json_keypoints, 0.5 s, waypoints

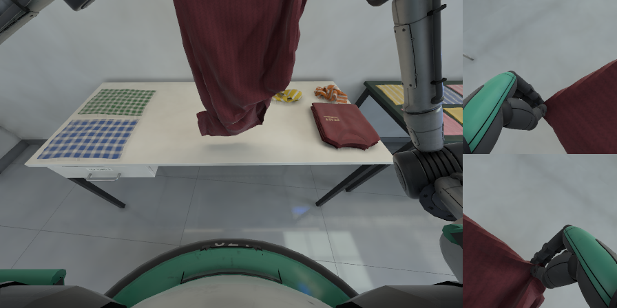R 583 -139 1423, 87 21 -45, 44 11 89, 0, tips 15 36 124, 22 48 125, 5 50 126, -13 47 122, -28 49 110. L 589 138 1419, 86 -23 -46, -44 12 -89, 0, tips 17 -49 121, 16 -61 126, 4 -47 121, -12 -49 122, -28 -52 109. Base. Head 0 52. Camera 85 0 1425, 60 0 -80, 0 -100 0
{"right": {"points": [478.5, -164.0, 1477.1, 578.3, -140.5, 1413.9, 587.0, -138.2, 1431.7], "thumb": [15.0, 36.2, 124.2], "index": [21.6, 48.3, 125.0], "middle": [5.0, 49.8, 125.6], "ring": [-12.9, 47.2, 121.9], "little": [-27.9, 48.7, 109.6]}, "left": {"points": [485.9, 165.9, 1473.3, 584.6, 139.1, 1409.7, 593.4, 136.8, 1427.5], "thumb": [17.1, -49.1, 120.5], "index": [15.6, -61.2, 126.3], "middle": [4.5, -47.1, 121.3], "ring": [-12.2, -49.2, 122.0], "little": [-28.0, -51.8, 109.4]}, "base": [0.0, 0.0, 0.000], "head": [-0.001, 0.900]}

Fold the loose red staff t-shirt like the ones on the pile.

{"right": {"points": [476.5, -164.0, 1479.1, 576.3, -140.5, 1415.9, 585.0, -138.2, 1433.7], "thumb": [19.1, 70.5, 107.2], "index": [18.0, 28.4, 114.3], "middle": [4.4, 40.5, 119.6], "ring": [-12.9, 47.0, 121.9], "little": [-27.9, 49.5, 109.5]}, "left": {"points": [483.9, 165.9, 1477.2, 582.6, 139.1, 1413.7, 591.4, 136.8, 1431.5], "thumb": [19.4, -70.3, 107.7], "index": [19.4, -37.5, 117.1], "middle": [4.7, -45.6, 120.4]}, "base": [0.3, 0.0, 0.000], "head": [-0.001, 0.898]}
